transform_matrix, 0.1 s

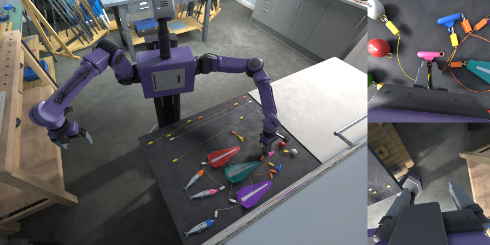R 490 -467 273, 0 0 -100, 0 -100 0, 94. L 605 495 18, 32 12 -94, 35 -94 0, 11. Base. Camera 952 -100 934, -57 14 -81, 23 97 1
right matrix: 1.000 0.000 -0.002 0.490 0.000 -1.000 -0.001 -0.467 -0.002 0.001 -1.000 0.273; gripper: 0.094
left matrix: 0.880 0.353 0.318 0.605 0.331 -0.936 0.122 0.495 0.341 -0.002 -0.940 0.018; gripper: 0.011
base: 0.000 0.000 0.000

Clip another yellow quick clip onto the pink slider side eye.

right matrix: 1.000 0.000 0.000 0.488 0.000 -1.000 0.000 -0.468 0.000 0.000 -1.000 0.274
left matrix: 0.880 0.353 0.319 0.589 0.331 -0.936 0.122 0.489 0.341 -0.002 -0.940 0.024; gripper: 0.000
